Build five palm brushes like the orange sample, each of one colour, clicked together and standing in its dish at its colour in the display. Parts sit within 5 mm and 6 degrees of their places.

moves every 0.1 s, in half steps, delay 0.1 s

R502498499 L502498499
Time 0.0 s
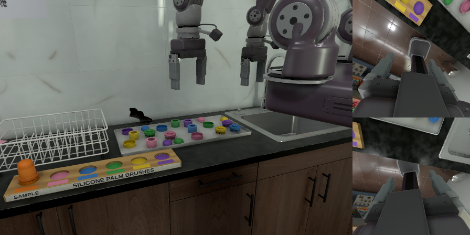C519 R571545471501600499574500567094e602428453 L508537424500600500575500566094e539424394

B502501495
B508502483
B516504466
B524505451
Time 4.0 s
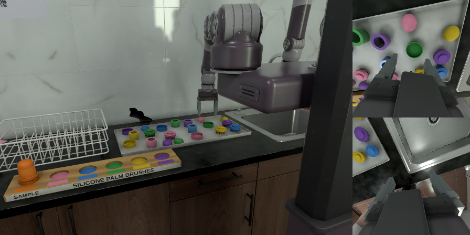C519 R617569509498599512599500514094e621444484 L539600543499600504600501500072e538493489

Re500500500 L499514504e499524496
Re500504500 L497506499e499514496
Re500502500 Le499508496
hold
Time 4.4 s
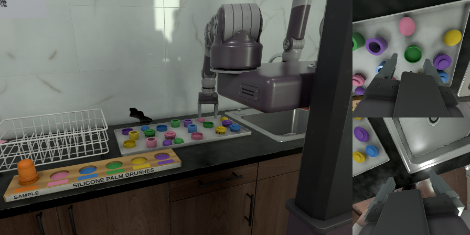C519 R617569509498599512599500514094e621444484 L539603544499600505600501500072e539499489

R499498498
hold
hold
hold
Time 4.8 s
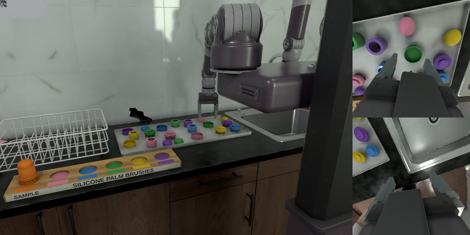C519 R617569509498599512599500515094e621444484 L539603544499600505600501500072e539499489

hold
R499496496
R498496494 L498496494
hold
hold
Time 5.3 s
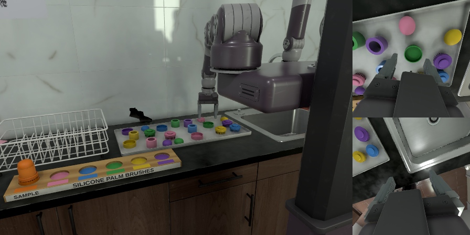C519 R617568508498599512599500515094e621443484 L539603544499600505600501500072e539498489

hold
L506512498
R501498497 L510526499501502497500
L508534499
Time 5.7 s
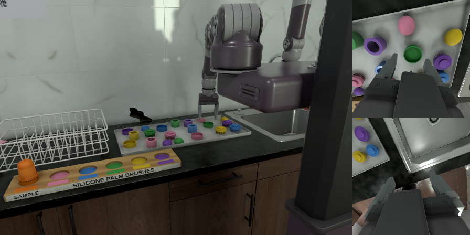C519 R617568508498599512599500515094e621443484 L540605544500600505600500500072e539499489

L504532499
L501522497
L499508498
hold
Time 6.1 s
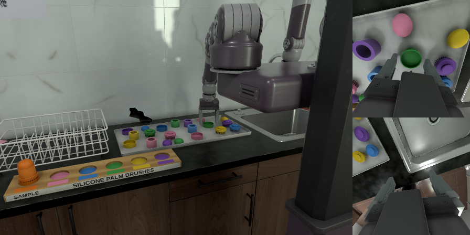C519 R617568508498599512599500514094e621443485 L541611544501600505600499499072e539507488

hold
L499498496500500500481
hold
hold
L499498498
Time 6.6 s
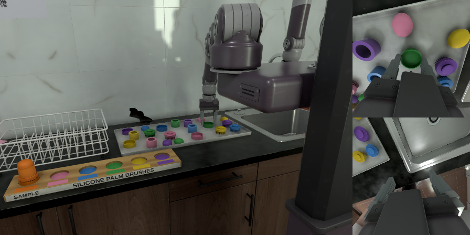C519 R617568508498599512599500515094e621443485 L541611544501600505600499499056e539508488

L499494498
L499476496501500502496
L495456493
L479442478500496500500
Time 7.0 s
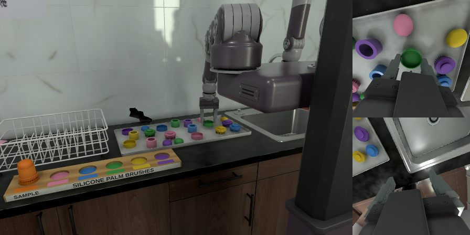C519 R617568509498599512599500515094e621443485 L540608544500600506600500499056e539505489

L459438457497492499500
L440458438497486499500
L427484426498482501500
L423496421498480501500
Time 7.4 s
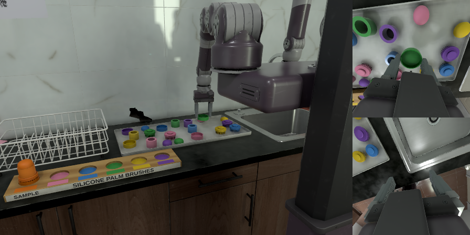C519 R617569508498599512599500515094e621443485 L531598534500600506600500507056e534486488

L423498421498480501500
R499498498 L423498421500478500500
L424496423500478500500
L424496423498476501500
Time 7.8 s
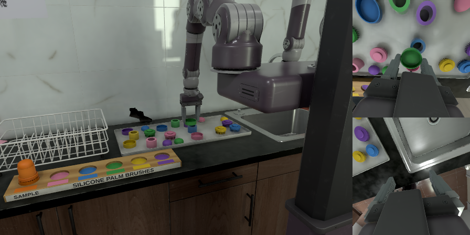C519 R617569508498599512599500515094e621443485 L514598517499600506597499523056e522478485

L424498423498474501500
L424498423499472503500
L422498424499472503500
L423500421500472500500
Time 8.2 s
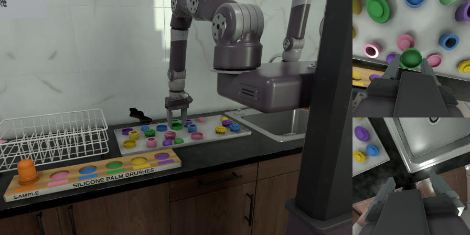C519 R617568508498599512599500515094e621443485 L497597501498600505591500542056e509473479

L421498422500470500500
L424498423498468501500
L424498423498468501500
L423498421500468500500
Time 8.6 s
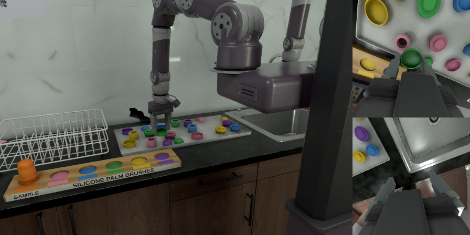C519 R617568508498599512599500515094e621443485 L478597482497600504577500564056e491471466

L423498421500468500500
L423498421501468502500
L423498421499468503500
L423496421498468501500
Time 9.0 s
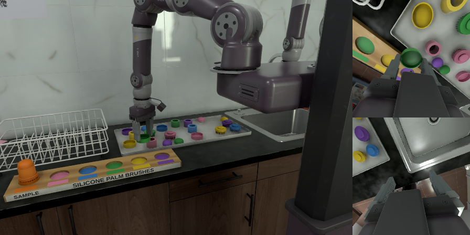C519 R617568508498599512599500515094e621443485 L464597468496600504562499579056e481471456

L423496421500468500500
L424498423500470500500
L424498423498472501500
L430500427499474503500
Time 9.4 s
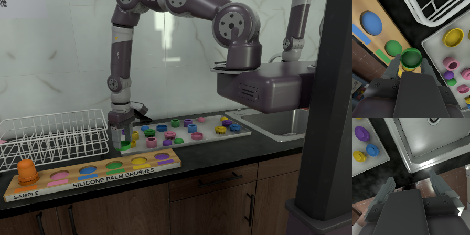C519 R617568508498599512599500515094e621443485 L447596451496600503542499591056e471472441

L439506437499478503500
L460512459499486503500
L483516483
L496514495
